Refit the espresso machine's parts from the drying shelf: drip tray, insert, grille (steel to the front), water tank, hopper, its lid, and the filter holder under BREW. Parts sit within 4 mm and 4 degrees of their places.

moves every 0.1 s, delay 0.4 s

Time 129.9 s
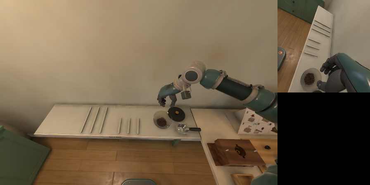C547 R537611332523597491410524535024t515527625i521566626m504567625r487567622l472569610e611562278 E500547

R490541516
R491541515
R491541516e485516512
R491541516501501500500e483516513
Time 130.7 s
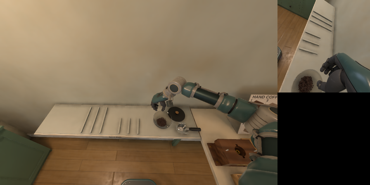C547 R531641344523597491410524536024t515527625i521566626m504567625r487567622l472569610e602575287 E500547

hold
hold
R499515500
R499529502
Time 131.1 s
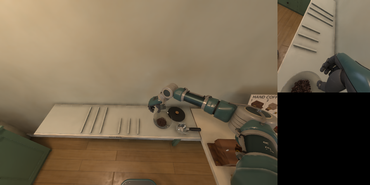C547 R527656350522597491410524536024t515527625i521566626m504567625r487567622l472569610e595581291 E500547

R499533500
R500527500
R500522499
R499517499
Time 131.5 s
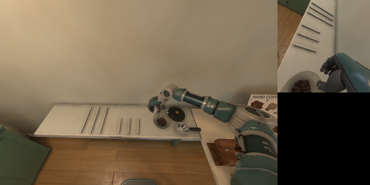C547 R527658350522597491410524537024t515527625i521566626m504567625r487567622l472569610e594583291 E500547

R499510498
R499503499
hold
hold
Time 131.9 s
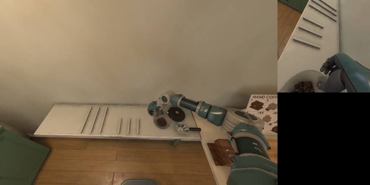C547 R528670350522597491410524537024t515527625i521566626m504567625r487567622l472569610e591588291 E500547

Rt500505500i500496500m500498500r500497500l500497500
Rt500507500i500494500m500495500r500495500l500494500
Ri500494500r500495500
Rt500506500i500494500m500495500r500495500l500494500
Rt500505500i500494500m500495500r500495500l500494500
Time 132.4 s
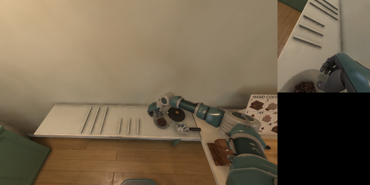C547 R528673350522597491410524537024t515527625i521566626m504567625r487567622l472569610e590590291 E500547

Rt500505500i500494500m500495500r500495500l500494500
Rt500505500i500493500m500495500r500495500l500494500
Rt500505500i500498499m500495500r500495500l500495500
Rt500501500m500495500r500495500
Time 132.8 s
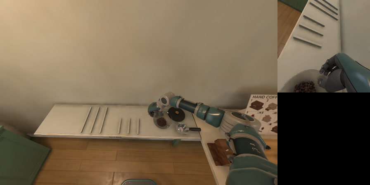C547 R528673350522597491410524537011t515534625i521559626m504562625r487561622l472562610e590590291 E500547

Rm500495500r500496500
Rt502518493i499488496m500497498r500494500l500496500
Rt504533484i498479492m500494496
Rt506543474i497473488m500491494
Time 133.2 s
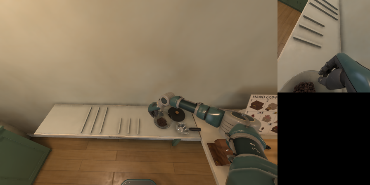C547 R528673350522597491410524537001t515538625i522554626m504556625r487555622l472555610e590590291 E500547

R498498499t505539478i497475488
R499493499t505531484i498479490m501493496r501495498
R499486499t504529485i498480491
R499477499t504530485r501496498e506487502
